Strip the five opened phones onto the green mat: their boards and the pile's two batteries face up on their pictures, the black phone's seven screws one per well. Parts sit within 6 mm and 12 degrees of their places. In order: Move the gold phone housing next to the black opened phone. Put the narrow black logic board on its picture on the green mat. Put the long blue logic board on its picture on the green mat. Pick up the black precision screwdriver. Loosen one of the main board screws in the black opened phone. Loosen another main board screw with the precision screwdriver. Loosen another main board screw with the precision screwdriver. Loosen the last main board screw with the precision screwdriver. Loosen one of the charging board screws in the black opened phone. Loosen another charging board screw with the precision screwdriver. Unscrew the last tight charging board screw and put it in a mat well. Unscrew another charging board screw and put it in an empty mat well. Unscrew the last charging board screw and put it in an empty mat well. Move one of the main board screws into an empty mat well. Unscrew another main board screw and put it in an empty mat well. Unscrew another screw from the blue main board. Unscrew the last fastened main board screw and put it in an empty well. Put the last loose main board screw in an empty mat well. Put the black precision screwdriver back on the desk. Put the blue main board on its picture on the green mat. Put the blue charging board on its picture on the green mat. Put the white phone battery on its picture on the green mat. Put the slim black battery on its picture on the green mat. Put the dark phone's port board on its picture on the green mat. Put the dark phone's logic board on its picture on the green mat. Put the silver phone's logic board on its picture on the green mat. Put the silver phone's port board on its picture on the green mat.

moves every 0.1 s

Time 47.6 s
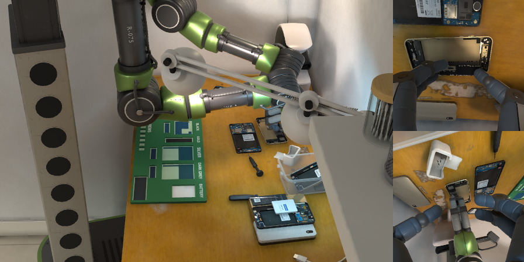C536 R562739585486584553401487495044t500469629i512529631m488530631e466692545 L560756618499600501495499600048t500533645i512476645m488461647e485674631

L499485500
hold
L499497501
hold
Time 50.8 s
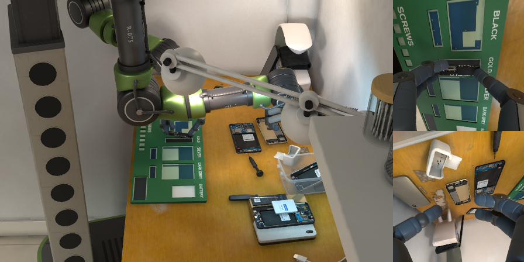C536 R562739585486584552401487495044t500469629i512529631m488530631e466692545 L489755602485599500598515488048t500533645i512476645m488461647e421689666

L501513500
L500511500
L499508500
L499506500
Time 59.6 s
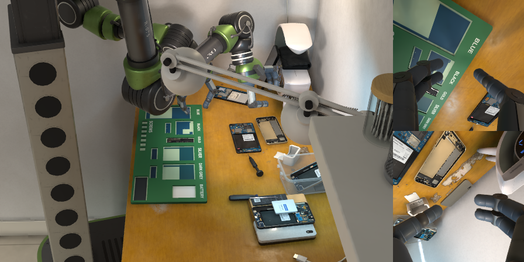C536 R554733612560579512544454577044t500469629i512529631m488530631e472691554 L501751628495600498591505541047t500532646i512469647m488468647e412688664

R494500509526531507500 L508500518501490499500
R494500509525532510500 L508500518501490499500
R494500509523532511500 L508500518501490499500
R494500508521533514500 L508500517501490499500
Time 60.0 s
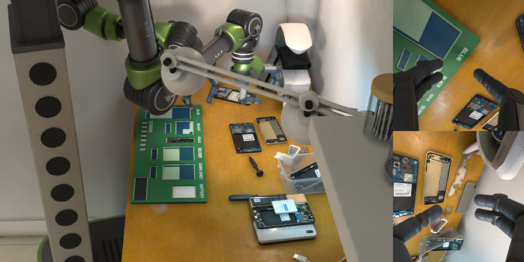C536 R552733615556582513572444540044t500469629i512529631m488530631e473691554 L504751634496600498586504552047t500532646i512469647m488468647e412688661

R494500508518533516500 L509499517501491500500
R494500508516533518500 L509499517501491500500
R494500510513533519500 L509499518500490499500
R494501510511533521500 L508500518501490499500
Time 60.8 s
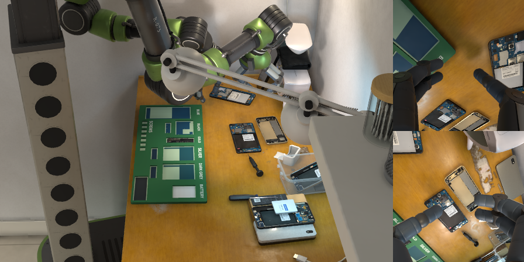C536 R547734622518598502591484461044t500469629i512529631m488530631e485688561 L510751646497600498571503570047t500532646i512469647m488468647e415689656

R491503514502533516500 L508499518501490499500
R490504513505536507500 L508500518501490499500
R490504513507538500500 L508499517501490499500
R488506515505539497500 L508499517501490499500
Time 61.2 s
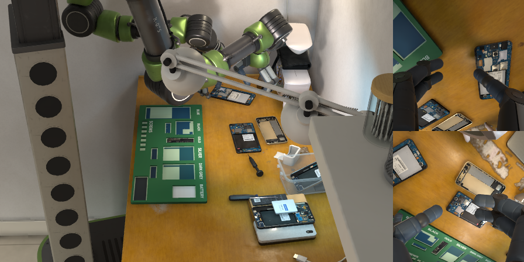C536 R544736627510600502568495426044t500469629i512529631m488530631e485688560 L513751652499600499563502578047t500532646i512469647m488468647e417690654

R487507520502539498500 L508499517501491500500
R485511528496538504500 L508500518501491500500
R484516534492537510500 L509500518501490500500
R483520538490536515500 L509500518501490499500
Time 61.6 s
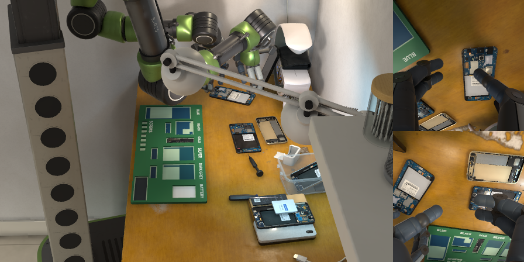C536 R539740637503600493529492405044t500469629i512529631m488530631e481689561 L516751659499600499553501585047t500532646i512469647m488468647e421691652

R484521538491535517500 L509500518500490500500
R484522537493535519500 L509500518500490500500
R485522534495534519500 L508499517501490500500
R487519528497529516500 L506499514501492499500
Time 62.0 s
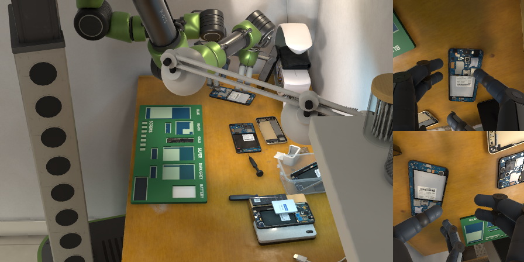C536 R534748649477596488492486401044t500469629i512529631m488530631e488685572 L519751665499600499543501590047t500532646i512469647m488468647e426691651

R491515520498522512500 L505499510501494499500
R494508512499513507500
hold
L499499500
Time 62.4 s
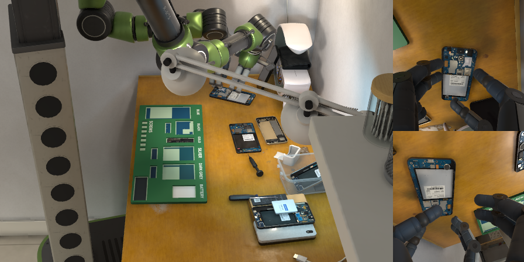C536 R532751654467594491478483404044t500469629i512529631m488530631e491682576 L520751667500600500540500592047t500532646i512469647m488468647e427691651

hold
hold
hold
hold
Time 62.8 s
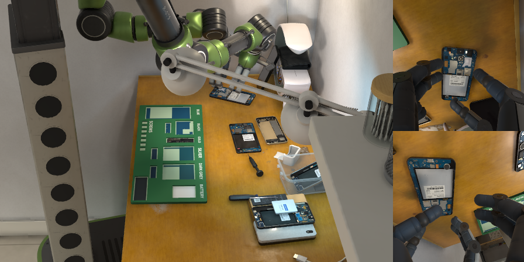C536 R532751654467594491478483404044t500469629i512529631m488530631e491682576 L520751667500600500540500592047t500532646i512469647m488468647e427691651

R500500498 L500500498
R500500497
hold
R499499498
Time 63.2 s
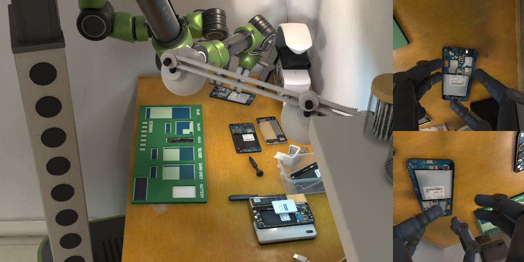C536 R532751653467594491478483404044t500469629i512529631m488530631e491682576 L521751667500600500540500592047t500532646i512469647m488468647e427691651

hold
hold
hold
R497505499 L499506499
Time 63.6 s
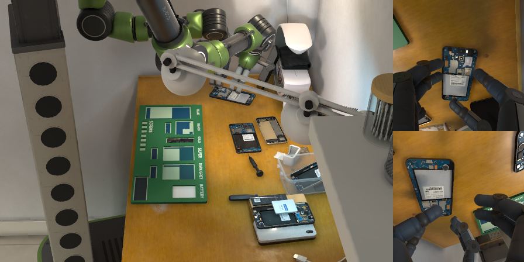C536 R532751653467594491478483404044t500469629i512529631m488530631e491682576 L521751667500600500540500592047t500532646i512469647m488468647e427691651

R495511498 L499513499
R494516498 L499518499
R494517498 L500518499
R494516498 L500514499
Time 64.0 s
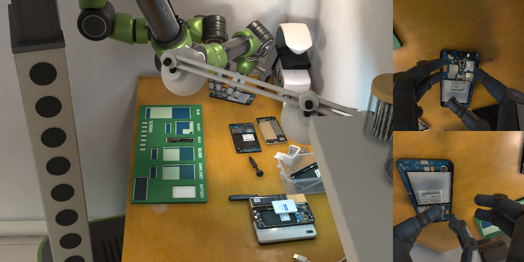C536 R530757653467594491478483404044t500469629i512529631m488530631e491683576 L520757667500600500540500592047t500532646i512469647m488468647e428691651

R495515498 L500511499
R496512498 L500507499
R498510498 L499506500
R499506499 L499504500
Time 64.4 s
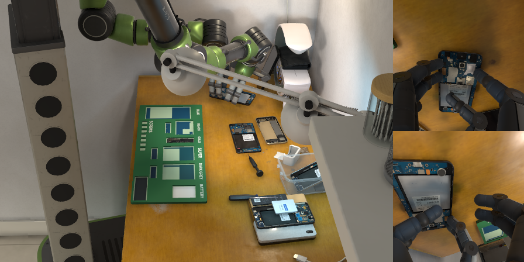C536 R529761652467594491478483404044t500469629i512529631m488530631e490683576 L521759667500600500540500592047t500532646i512469647m488468647e428691651

hold
Lt500501500
Li500500499m500500499
hold
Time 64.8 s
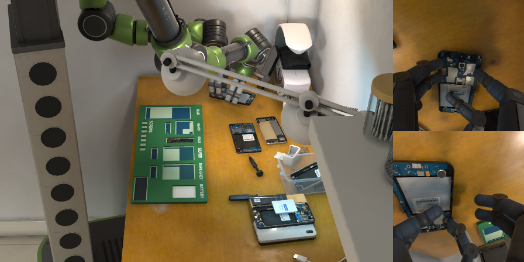C536 R529761652467594491478483404044t500469629i512529631m488530631e491682576 L521760667500600500540500592046t500532645i512469647m488469647e428691651

hold
Lt500496500i500505500m500504500
Li500504500
Li500499500m500499500
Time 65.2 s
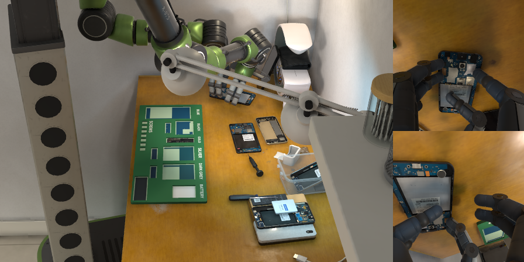C536 R529761652467594491478483404044t500469629i512529631m488530631e491682576 L521760667500600500540500592044t500531645i512470646m488470646e428691651

Lt500495499i500504500m500503500
Lt500483495i500513497m500513497
Lt500472489i500523494m500522494
Lt500468487i500526492m500525492
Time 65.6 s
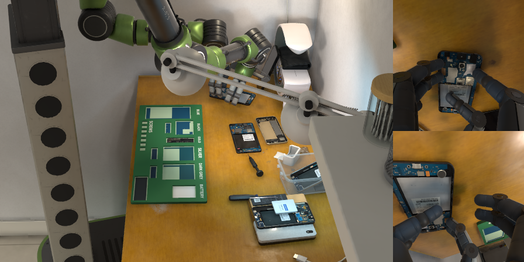C536 R529761652467594491478483404044t500469629i512529631m488530631e491682576 L521760667500600500540500592044t500530645i512470646m488470646e428691651

hold
hold
R499502499
R499504499
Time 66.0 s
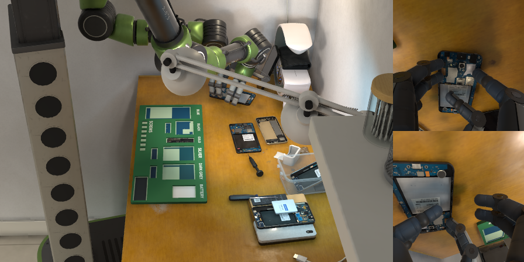C536 R529762652467594491478483404044t500469629i512529631m488530631e491682576 L521760667500600500540500592044t500530645i512470646m488469646e428691651

R499506499
R499506500
R499507499 L499500499
R499509498t500498501 L499499499
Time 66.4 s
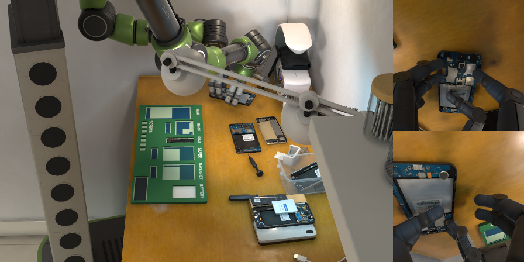C536 R529763653467594492478484404041t500472628i512529631m488530631e491682577 L521760667500600500540500592044t500530645i512470646m488469646e429691651

L499497499
Rt500495503 L499495500
Rt500494504 L499494500
Rt500492505 L499492500
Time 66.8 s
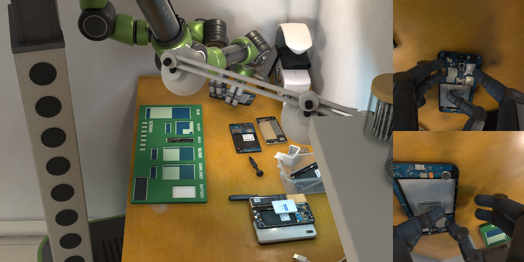C536 R529763653468594492478485404039t500473626i512529631m488530631e491682577 L521759667500600500539501592044t500530645i512469647m488469646e429691651

L499490500
R499507496t500490506 L498489500
Rt500490506 L499491499
Rt500490506
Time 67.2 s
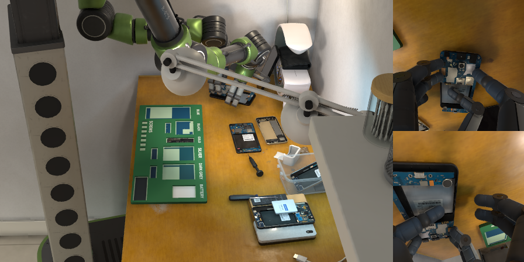C536 R529763653468594493478485404041t500472628i512529631m488530631e491682576 L520757667500600500539500592044t500530645i512469647m488469647e428691651

Rt500489506
hold
Rt500488505
Rt500487505
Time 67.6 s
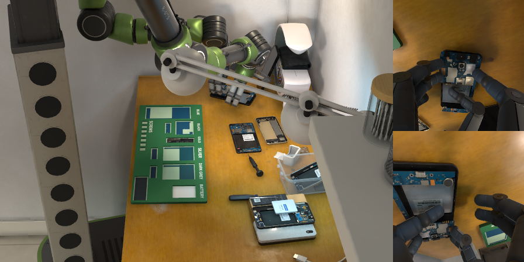C536 R529763653468594493478485404041t500472629i512529631m488530631e491682576 L520756666500600500540500592044t500530645i512469647m488469647e428691651

hold
Rt500487505
Rt500487505 L500500501
Rt500487505
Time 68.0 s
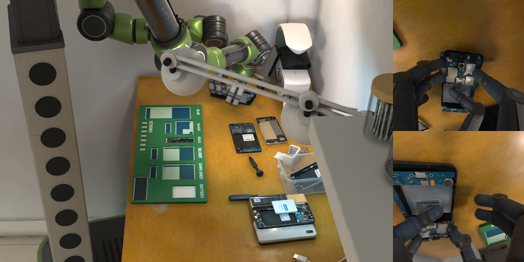C536 R530763653468595493478486404043t500470629i512529631m488530631e491682576 L520756667500600500540500592044t500530645i512469647m488469647e428691651

hold
Rt500487506
hold
hold
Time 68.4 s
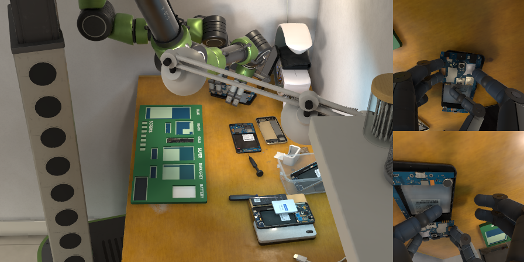C536 R530762653468595494478486404044t500469630i512529631m488530631e491682576 L520757667500600500540500592044t500530645i512469647m488469647e428691651

hold
R496502496t500488505 L500498500
R496493496 L500495500
R496482497 L500493500
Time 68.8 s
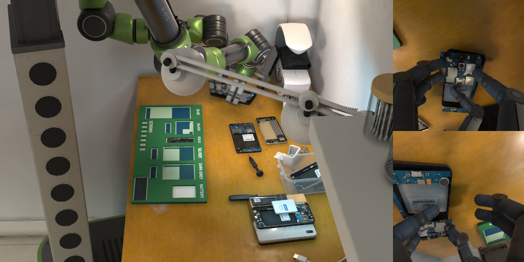C536 R529761652468594493478485404051t500461633i512529631m488530631e490683575 L521756667500600500540500592044t500530645i512469647m488469647e428691651

R497474499t500493502 L499492500500498500500
R499476498t500504498 L495492499499492500500
R499485495t500510496 L491493497498484501500
R499494492t500510496 L487494495496475501500
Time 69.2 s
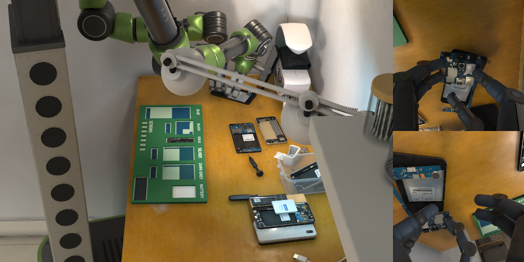C536 R529754651467594491478483404048t500465632i512529631m488530631e489684574 L519753666499600498529502596044t500530645i512469647m488469647e428691651

R500498491500501500500 L484494495495468501500
R501499490 L482494495494463501500
R501499490501501500500 L481494495494462500500
R500498490 L481493494495461500500
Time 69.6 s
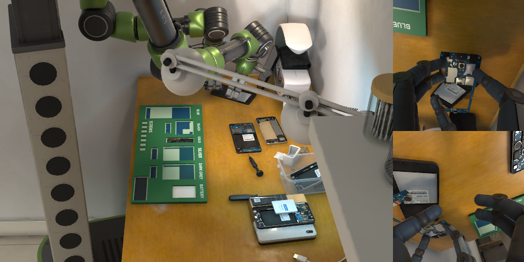C536 R529754648467594492477484404044t500468630i512529631m488530631e488685572 L513751665502600491487509599044t500530645i512469647m488469647e429691651

R500498490 L480494493495462499500
R500498490 L480493494495461499500
R501498490 L480494494494462497500
R501498490 L479494494494463494500
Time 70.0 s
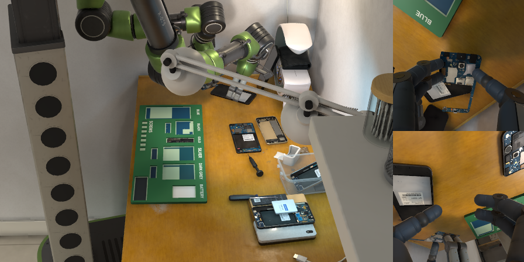C536 R530753645467594492477484404044t500468630i512529631m488530631e487686569 L507749663509599487446516582044t500530645i512469647m488469647e426691651

R500499489501500499500 L478494493494464490500
R500498490 L478493493495464488500
R500498489 L479493493495463488500
R501498490 L481494493495463489500
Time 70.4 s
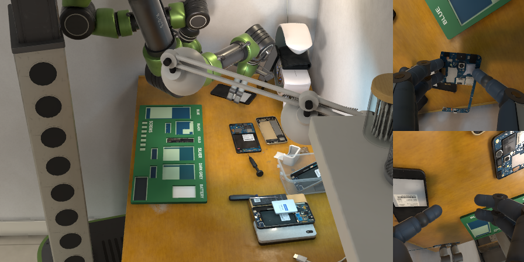C536 R530753642468594493477485404044t500468630i512529631m488530631e485687567 L500747660528596489419529551044t500530645i512469647m488469647e415689649

R501499489 L483495493494462491500
R501499490 L485496493494462493500
R500498490 L486496493494462495500
R500498490501501500500 L487497493495462497500
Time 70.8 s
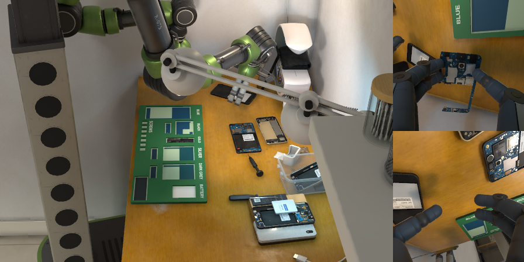C536 R530753639468594493477485404044t500468630i512529631m488530631e484687565 L496746658538592498408538510044t500530645i512469647m488469647e406687648

R500498490 L487497492496462499500
R501499489 L489498492497461500500
R501498490 L490498491498461501500
R501499490 L491499491499461501500
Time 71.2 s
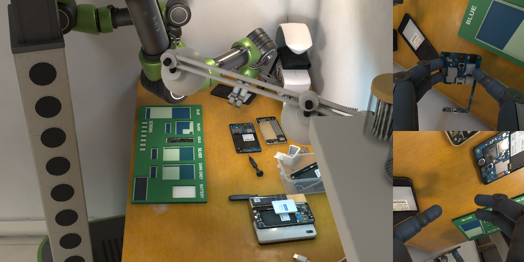C536 R531752635468594494476486404044t500468630i512529631m488530631e483688562 L492745656536592513414538467044t500530645i512469647m488469647e401686648

R500498490500500499500 L491499490500461501500
R500498490 L491500488499461502500
R500498489501500499500 L490501485497462504500
R500498490 L492503481493463506500
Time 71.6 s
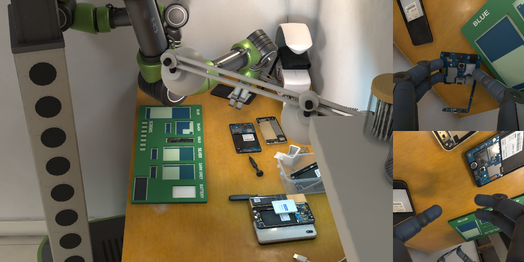C536 R531752632469595495476487404044t500468630i512529631m488530631e481689560 L489745652524594525436535432044t500530645i512469647m488469647e400685651

R501498490 L494505479490464508500
R500499490 L497507477487464508500
R501499490 L500509477485465507500
R500498490500501500500 L503511477484465506500
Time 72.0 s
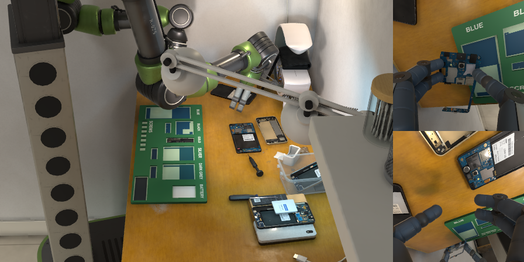C536 R532751629469595495476487404044t500468630i512529631m488530631e480689558 L488748645506598517468518407044t500530645i512469647m488469647e404686651

R500498490 L504512477484466504500
R500498492 L504510481486471503500
R500499494501500500500 L504508485490478501500
R500499496 L502505491494487500500
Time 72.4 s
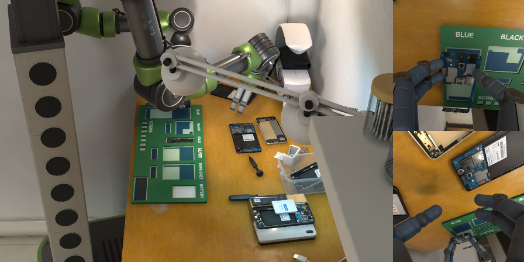C536 R532751626469595496475488404044t500468630i512529631m488530631e479690557 L489752638499600503499503400044t500530645i512469647m488469647e404687650

hold
hold
hold
hold
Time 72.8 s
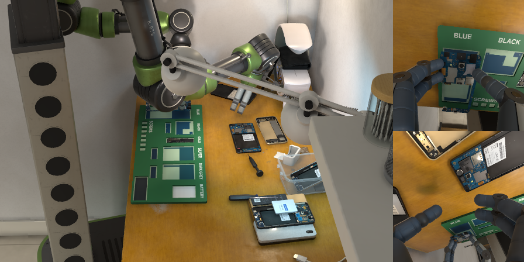C536 R532751626469595496475488404044t500468630i512529631m488530631e479690556 L490752637500600502502502400044t500530645i512469647m488469647e404686649

hold
hold
hold
hold
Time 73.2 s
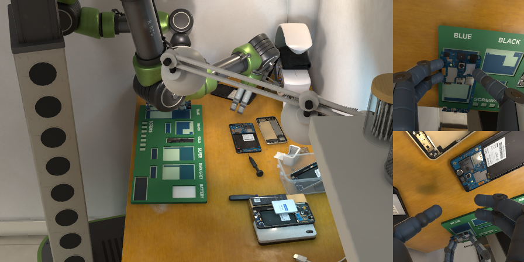C536 R532751626469595496475488404044t500468630i512529631m488530631e479690556 L490752637500600502502502400044t500530645i512469647m488469647e404686649

L499505499
L498510499
L499513499500501500500
L499513499
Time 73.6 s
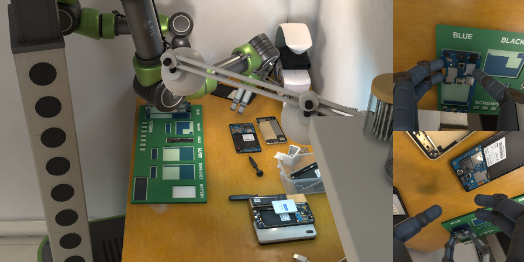C536 R532751626469595496475488404044t500468630i512529631m488530631e479690556 L489755637500600502502502400044t500530645i512469647m488469647e404686649

L500511499
L499508499
L499505499
L499504500
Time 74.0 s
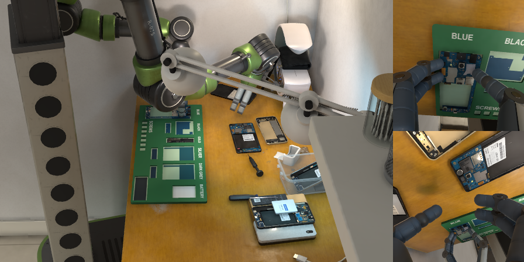C536 R532751626469595496475488404044t500468630i512529631m488530631e479690556 L489758637500600502501502400044t500530645i512469647m488469647e404687650

hold
L500501500
hold
hold
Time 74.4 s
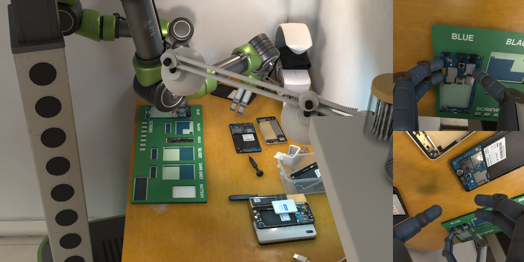C536 R532751626469595496475488404044t500468630i512529631m488530631e479690556 L489759637500600501501501400044t500530645i512469647m488469647e405687649

hold
Lt500471489i500524493m500523493
Lt500484495i500514497m500514497
Lt500498500i500502500m500502500
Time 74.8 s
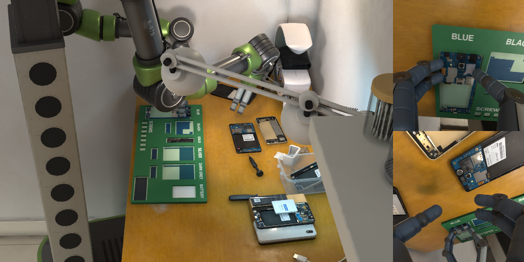C536 R532751626469595496475488404044t500468630i512529631m488530631e479690556 L489759637500600502501502400044t500530645i512469647m488469647e405687650

Lt500504501i500498500m500498500
Lt500505501i500498500m500498500
hold
Lt500502500
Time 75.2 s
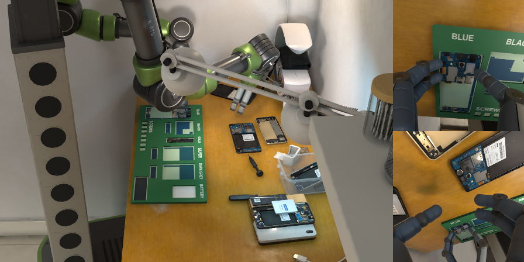C536 R532751626469595496475488404044t500468630i512529631m488530631e479690556 L489759637500600502501502400049t500533646i512468647m488468647e405687649

hold
L499498499
L499495499
L499487499
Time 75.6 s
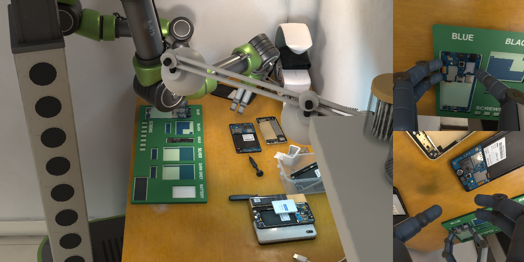C536 R532751626469595496475488404044t500468630i512529631m488530631e479690556 L489758637500600502501502400050t500534646i512467647m488467647e404687650

L499478500
L499477500
L499484500
hold
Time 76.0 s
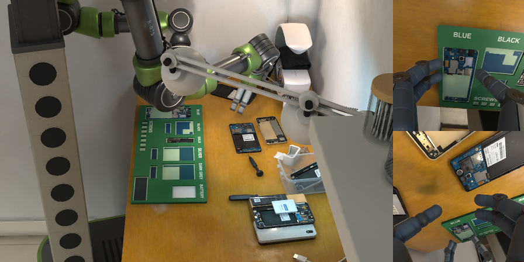C536 R532751626469595496475488404044t500468630i512529631m488530631e479690556 L489752637500600502501502400050t500534646i512467647m488467647e403686649

hold
hold
hold
Lt500506502i500494502m500494502
